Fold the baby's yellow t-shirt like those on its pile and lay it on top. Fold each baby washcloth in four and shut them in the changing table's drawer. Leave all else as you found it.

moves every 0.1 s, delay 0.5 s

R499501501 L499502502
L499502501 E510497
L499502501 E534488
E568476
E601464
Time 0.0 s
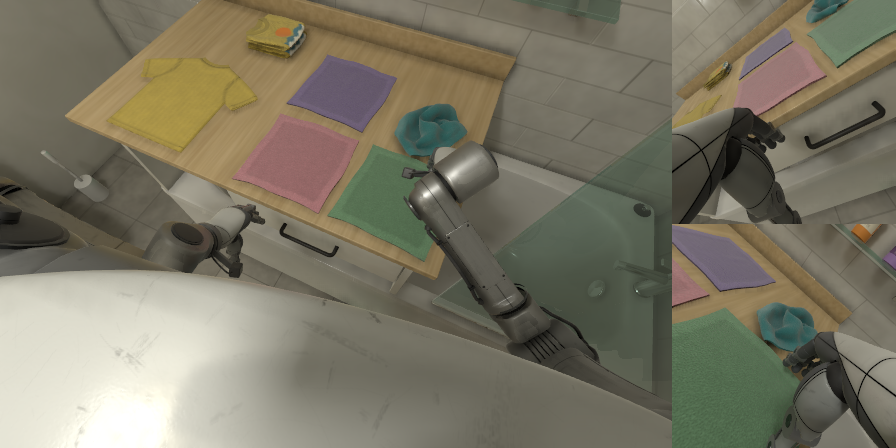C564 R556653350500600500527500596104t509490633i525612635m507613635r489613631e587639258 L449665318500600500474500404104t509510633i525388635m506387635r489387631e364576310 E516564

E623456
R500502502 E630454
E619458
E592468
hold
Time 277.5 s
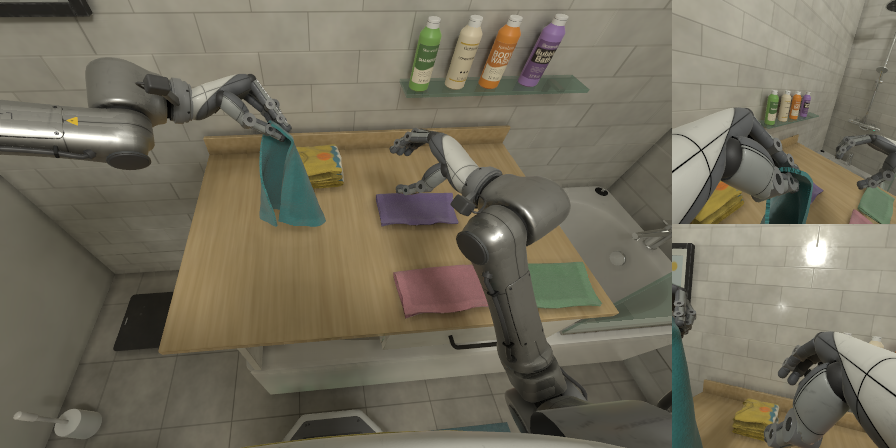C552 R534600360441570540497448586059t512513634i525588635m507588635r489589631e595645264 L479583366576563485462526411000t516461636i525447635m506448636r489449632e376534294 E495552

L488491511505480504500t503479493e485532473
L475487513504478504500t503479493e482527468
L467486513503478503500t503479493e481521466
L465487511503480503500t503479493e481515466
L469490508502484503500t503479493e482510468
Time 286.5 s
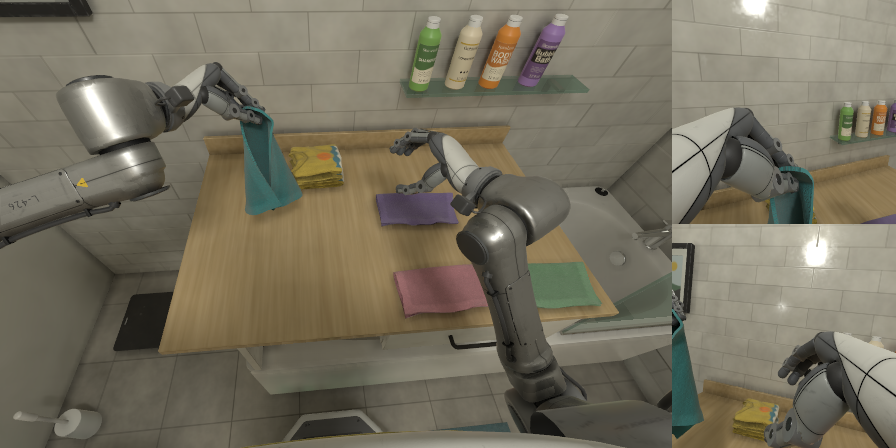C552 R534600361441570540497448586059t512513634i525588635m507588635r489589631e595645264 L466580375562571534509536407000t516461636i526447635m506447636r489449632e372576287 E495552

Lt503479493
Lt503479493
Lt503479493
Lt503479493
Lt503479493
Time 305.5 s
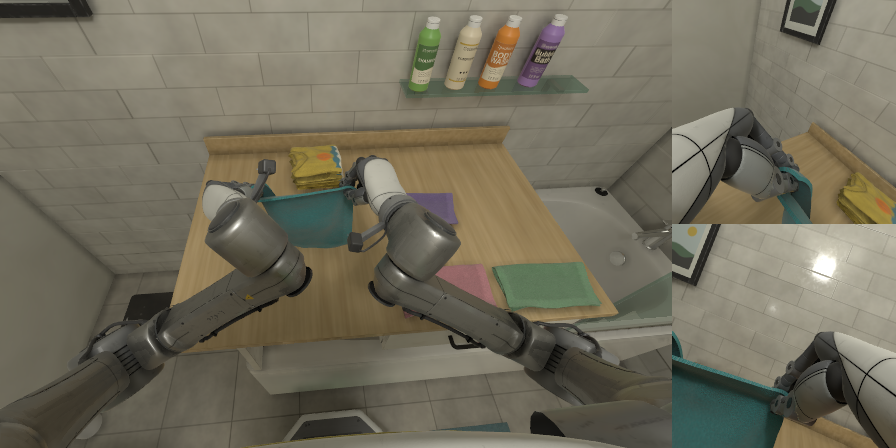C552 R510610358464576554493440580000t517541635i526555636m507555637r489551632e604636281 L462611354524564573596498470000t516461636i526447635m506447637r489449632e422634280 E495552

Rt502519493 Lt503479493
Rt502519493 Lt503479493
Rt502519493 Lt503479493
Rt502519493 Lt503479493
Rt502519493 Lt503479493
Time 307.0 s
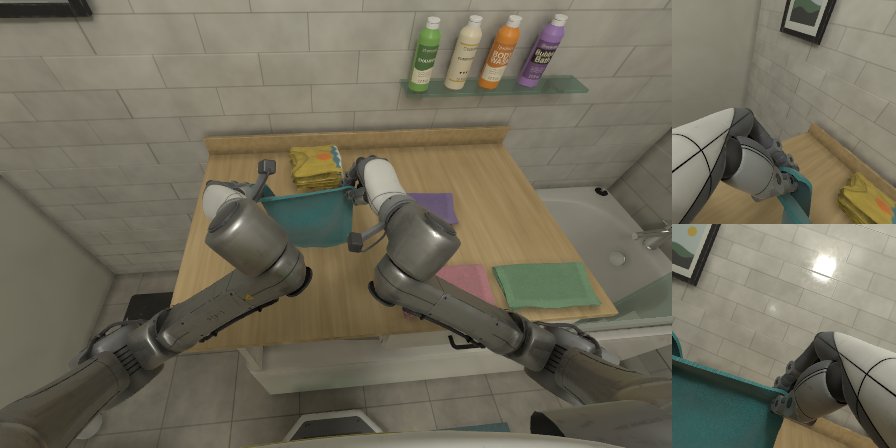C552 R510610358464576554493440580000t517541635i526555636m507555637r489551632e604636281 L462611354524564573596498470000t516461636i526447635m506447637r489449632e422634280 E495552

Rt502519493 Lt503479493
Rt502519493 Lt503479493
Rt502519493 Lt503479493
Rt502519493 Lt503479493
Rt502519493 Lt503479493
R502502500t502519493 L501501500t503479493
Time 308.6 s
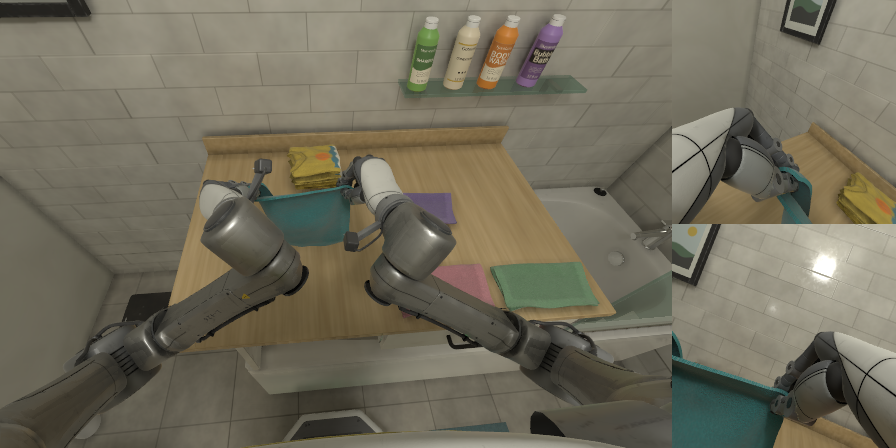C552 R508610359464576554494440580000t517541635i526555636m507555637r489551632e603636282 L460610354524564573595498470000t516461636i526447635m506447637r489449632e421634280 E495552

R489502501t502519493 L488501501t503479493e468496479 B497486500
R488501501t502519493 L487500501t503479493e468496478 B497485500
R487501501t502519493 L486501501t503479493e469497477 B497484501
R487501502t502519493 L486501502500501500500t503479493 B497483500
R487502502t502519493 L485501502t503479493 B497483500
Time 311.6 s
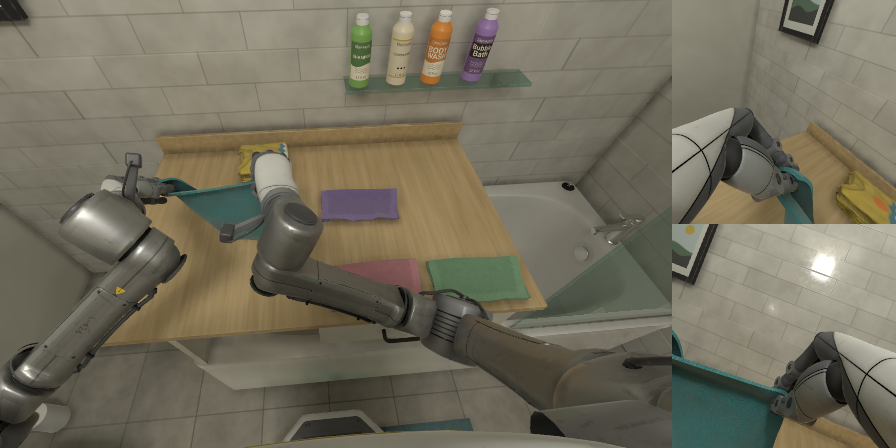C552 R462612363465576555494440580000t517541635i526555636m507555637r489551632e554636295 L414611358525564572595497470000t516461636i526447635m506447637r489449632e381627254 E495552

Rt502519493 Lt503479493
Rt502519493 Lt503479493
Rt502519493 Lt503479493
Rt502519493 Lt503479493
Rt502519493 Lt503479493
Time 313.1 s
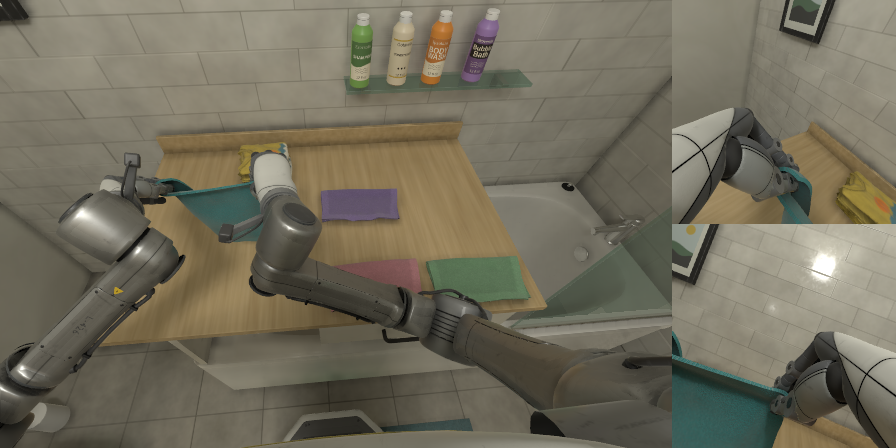C552 R462612363465576555494440580000t517541635i526555636m507555637r489551632e554636295 L414612358525564572595497470000t516461636i526447635m506447637r489449632e381626254 E495552

R501502499t502519493e506493511 L501502498500494494500t503479493
R502502499t502519493e507492512 L501502499501492493500t503479493
R502503499t502519493e506495509 L501503499501491493500t503479493
R501503498501499501500t502519493 L501503498501491493500t503479493
R501503498t502519493 L501503498500491492500t503479493
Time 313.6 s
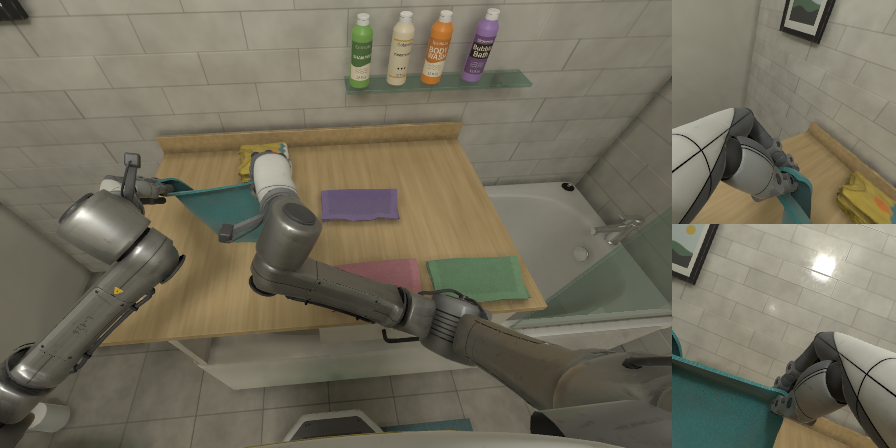C552 R462612363465576555494440580000t517541635i526555636m507555637r489551632e554636295 L414612358525564573596497471000t516461636i526447635m506447637r489449632e381626254 E495552

R501503499t502519493 L501503498500490491500t503479493
R502503499t502519493 L501503499501489491500t503479493
R502503499t502519493 L502504499501489491500t503479493
R501503499501499501500t502519493 L502503499501489490500t503479493e517507512
R501503499t502519493 L501503498500488490500t503479493
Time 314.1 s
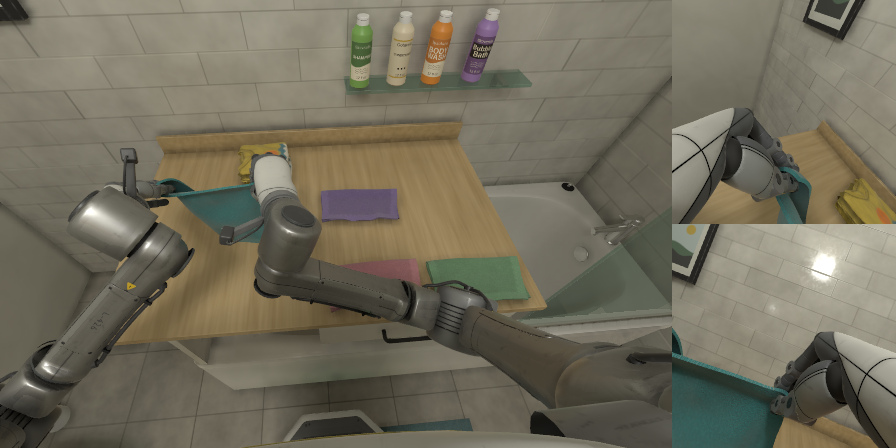C552 R461613362464576555494440579000t517541635i526555636m507555637r489551632e557634298 L413613358522561576598485483000t516461636i526447635m506447637r489449632e387630256 E495552

R501503499t502519493 L501504498500488490500t503479493
R501503498t502519493 L501504498501488490500t503479493
R501504498501500501500t502519493 L501504499501488489500t503479493e533510512
R501504499t502519493 L501503499501488489500t503479493e542512514
R502504499501499501500t502519493 L502503499500488490500t503479493e545510515
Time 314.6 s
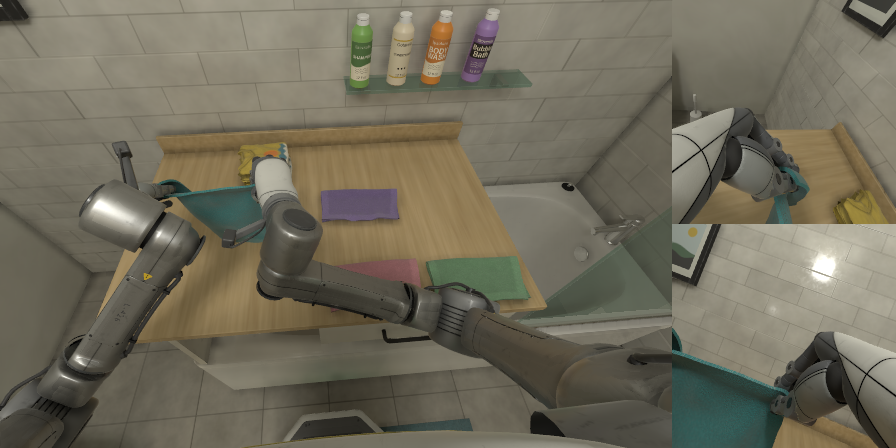C552 R461614362463575555494439579000t517541635i526555636m507555637r489551632e558635298 L413614358518556581595469501000t517461636i526447635m506447637r489449632e396635260 E495552

R502503499t502519493 L503504498500488490500t503479493
R501503499t502519493 L502504499500488490500t503479493e533503514
R500503499t502519494 L501503499501488490500t503479493e538503515
R500503498501500501500t502519494 L501503499501488490500t502479493e545502516
R501503498t502519493 L501503499501489491500t502479493e545499516
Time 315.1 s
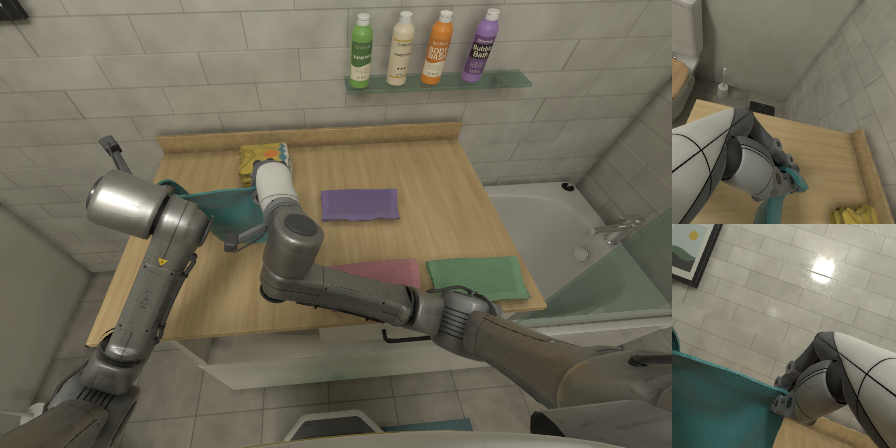C552 R461616362462574556494438578000t517541635i526555636m507555637r489551632e559635297 L413616358511553584585451520000t517461636i526447635m506446637r489449632e411641264 E495552

R501503499501499500500t502519493 L502503498500490492500t502479493e541496515
R501503499t502519493 L502503499500490492500t502479493e536494515
R501503499t502519493 L501503499501490492500t502479493e531493515
R501503498500500501500t502519493 L501503499501491492500t502479493e527493514
R500503498t502519493 L501502498500491493500t502479493e523492514
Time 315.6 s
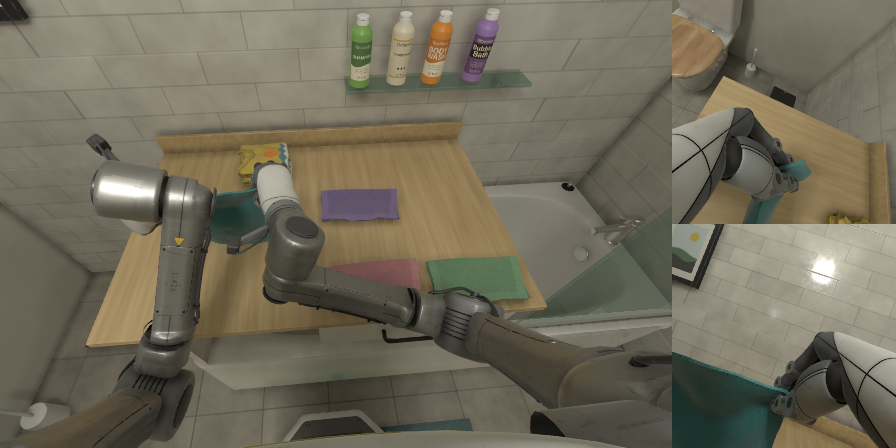C552 R461617362461573556494437578000t517541635i526555636m507555637r489551632e560636296 L412617358503551586569437535000t517461636i526447635m506446637r489449632e431644269 E495552

R500502499501500501500t502519493 L501502499500492494500t502479493e520491513
R500502499t502519493 L500502499500494495500t502479493
Rt502519493 Lt502479493
Rt502519493 Lt502479493
Rt502519493 Lt502479493
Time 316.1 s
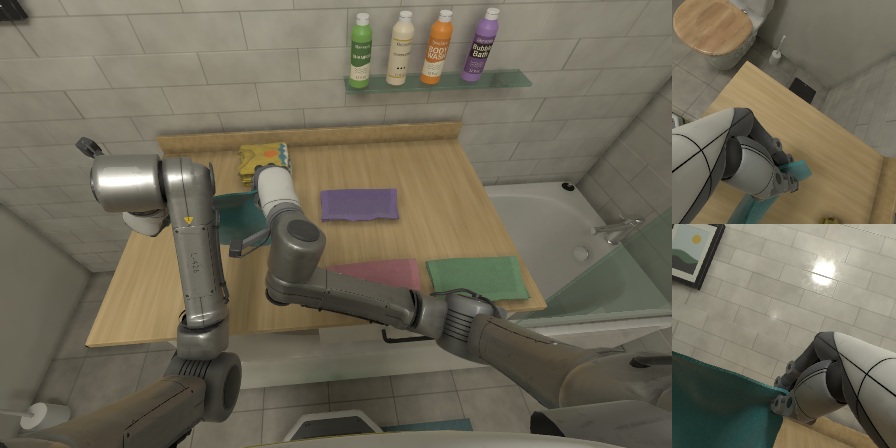C552 R461618362460572556494437577000t517541635i526555636m507555637r489551632e560636295 L412618358496550587552427544000t517461636i526447635m506446637r489449632e449642274 E495552

Rt502519493 Lt502480493
Rt502519493 Lt502480493
Rt502519493 Lt502479493
R500500499t502519493 L500500499t502479493
Rt502519493 Lt502479493
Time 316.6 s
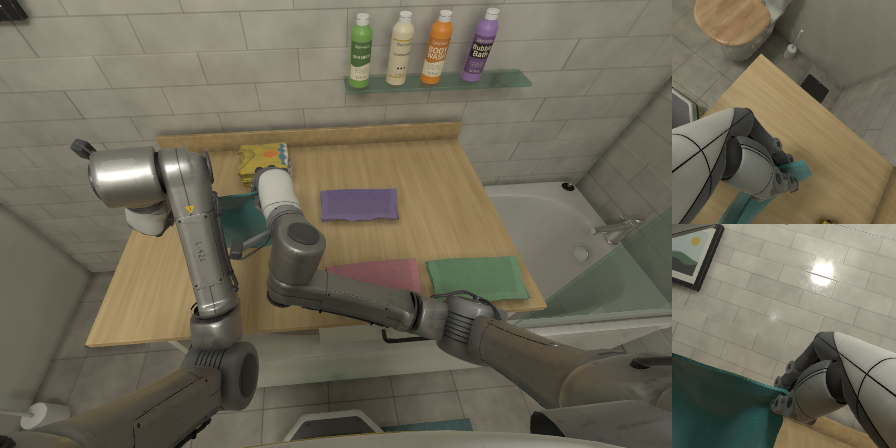C552 R461619362460572557494436577000t517541635i526555636m507555637r489551632e561636295 L412619357492551586543424549000t517461636i526447635m506446637r489449632e455640277 E495552

Rt502519493 Lt502480493
Rt502519493 L500500498t502480493
Rt502519493 Lt502479493
Rt502519493 Lt502479493
Rt502519493 Lt502479493
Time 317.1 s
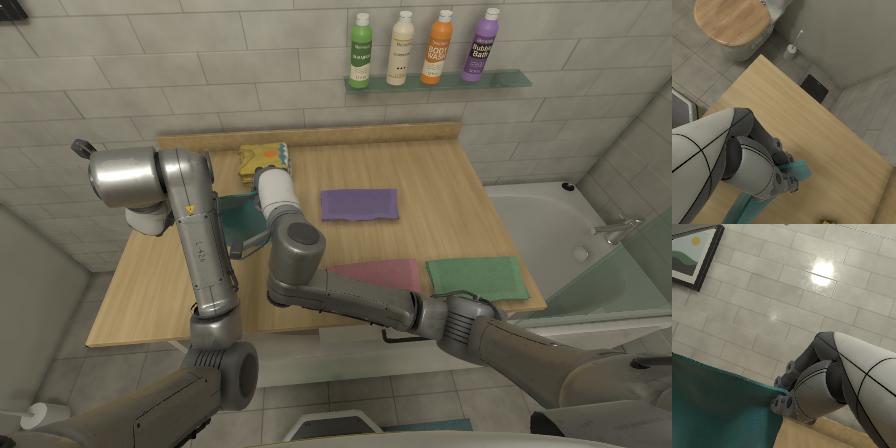C552 R461619362460572557494436577000t517541635i526555636m507555637r489551632e561636295 L412619357492551586543424549000t517460636i526447635m506446637r489449632e454640277 E495552

Rt502519493 Lt502480493
Rt502519493 Lt502480493
Rt502519493 Lt502479493
Rt502519493 Lt502479493
Rt502519493 Lt502479493
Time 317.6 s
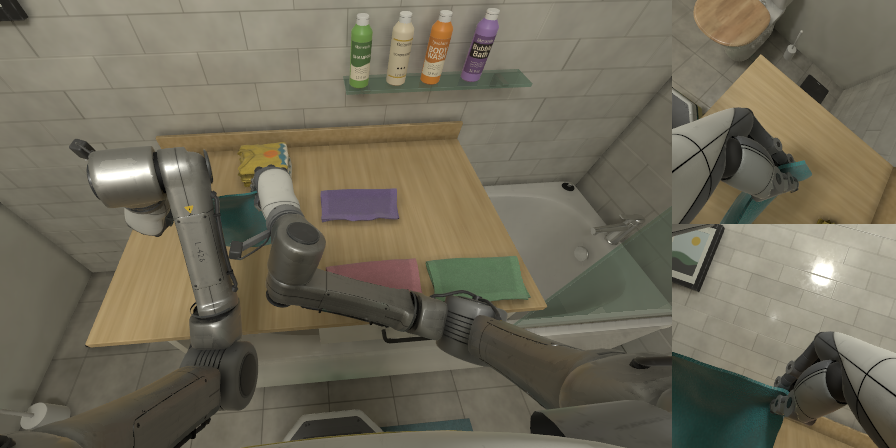C552 R461619362460572557494436577000t517541635i526555636m507555637r489551632e561636295 L412619357492551586543424549000t517460636i526447635m506446637r489449632e454640277 E495552

Rt502519493 Lt502480493
Rt502519493 Lt502480493
Rt502519493 Lt502479493
Rt502519493 Lt502479493
Rt502519493 Lt502479493
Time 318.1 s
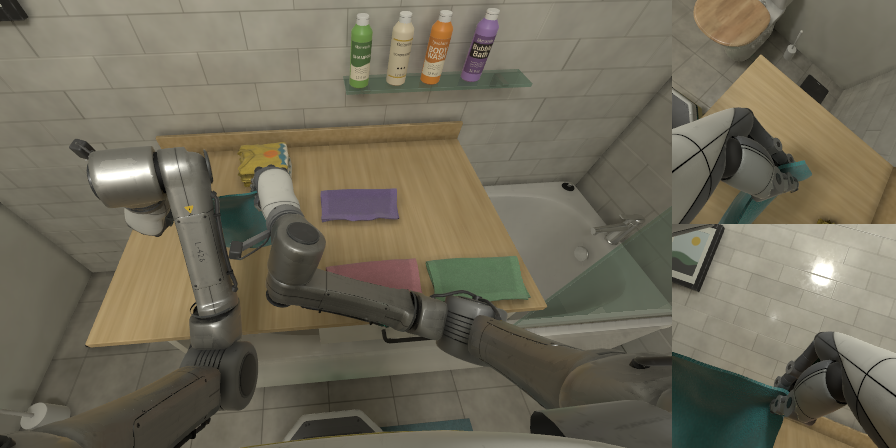C552 R461619362460572557494436577000t517541635i526555636m507555637r489551632e561636295 L412619357492551586543424549000t517461636i526447635m506446637r489449632e454640277 E495552

Rt502519493 Lt502480493
Rt502519493 Lt502480493
Rt502519493 Lt502479493
Rt502519493 Lt502479493
Rt502519493 Lt502479493
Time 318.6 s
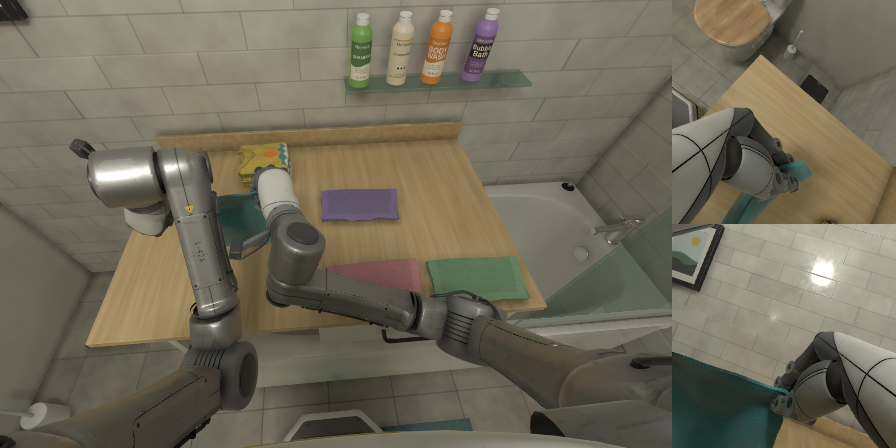C552 R461619362460572557494436577000t517541635i526555636m507555637r489551632e561636295 L412619357492551586543424549000t517461636i526447635m506446637r489449632e454640277 E495552

R501501497t502519493 L501501498t502480493
R501504492t502519493 L501504492t502480493
R501507486t502519493 L502507487t502479493
R501510484t502519493 L502510485t502479493e497507486
R502512486t502519493 L502512487t502479493e490508485
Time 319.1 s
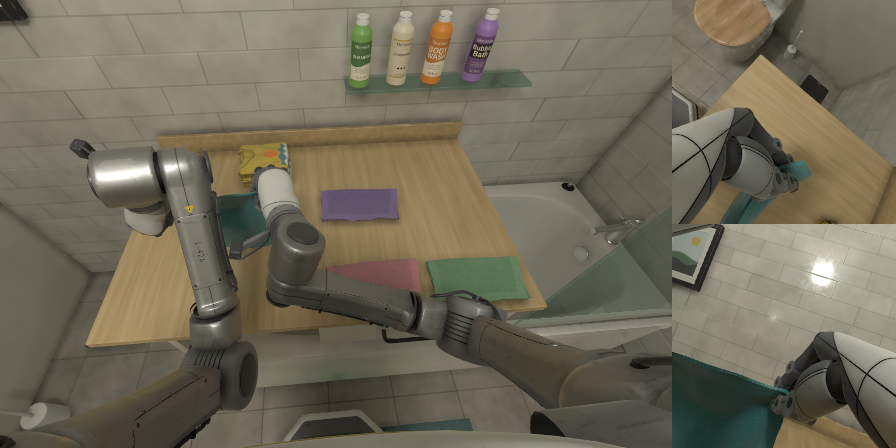C552 R461619362460572557494436577000t517541635i526555636m507555637r489551632e561636295 L412619357492551586543424549000t517461636i526447635m506446637r489449632e454640277 E495552

R501515491t502519493 L501515491t502480493e484509485
R501517496t502519493 L500517495t502480493e482508486
R501519501t502519493 L500519500t502479493e480507487
R501520504t502519493 L500519504t502479493e479506489
R500519508t502519493 L500518507t502479493e479504493
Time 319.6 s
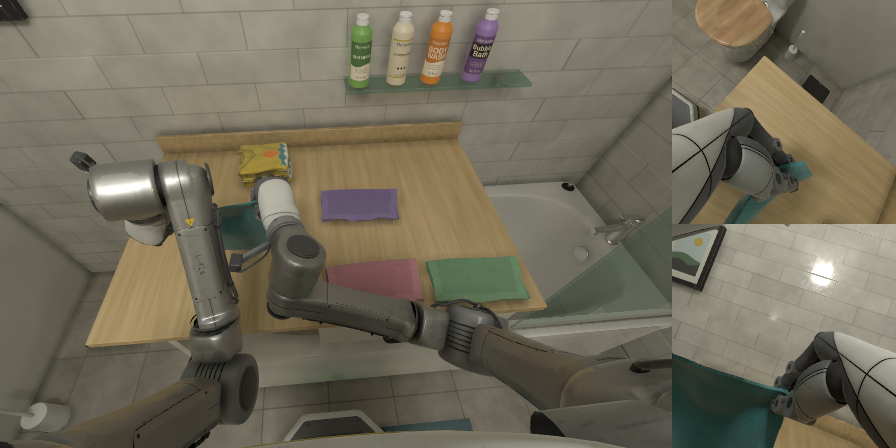C552 R461622357460572557494436577000t517541635i526555636m507555637r489551632e561638292 L412622353492550586543424548000t517461636i526447635m506446637r489449632e455642272 E495552

R499517511t502519493 L500517510t502480493e486501499
R499515515t502519493 L499515515t502480493e493499505
R499513518t502519493 L499514519t502479493e497497509
R500513521t502519493 L499513520t502479493e497496511
R499514520t502519493 L499513519t502479493
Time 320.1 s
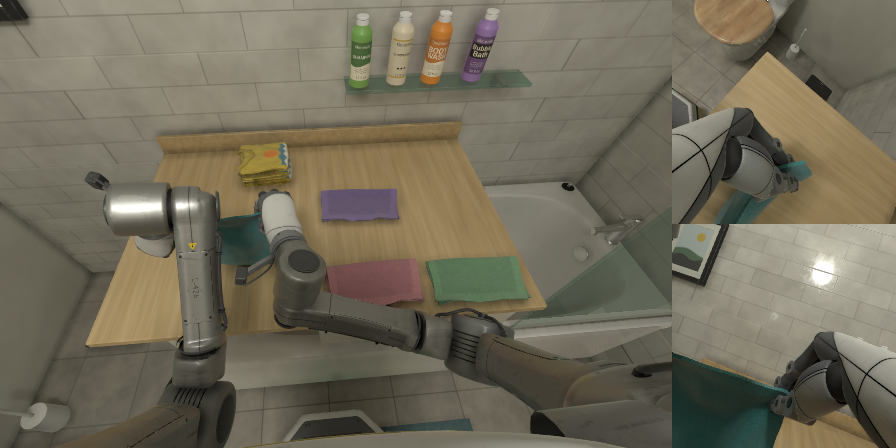C552 R461631357460572557494436577000t517541635i526555636m507555637r489551632e563640288 L412630353492550586543424549000t517461636i526447635m506446637r489449632e446646263 E495552

R499515518500499500500t502519493e499494511 L499514518500500501500t502480493
R499515517t502519493e499494511 L499514517499501501500t502480493
R500515517t502519493e497495510 L499515516498501501500t502479493
R499515516t502519493e495496508 L499515516498501501500t502479493
R499515516t502519493e495495508 L499515516499501501500t502479493
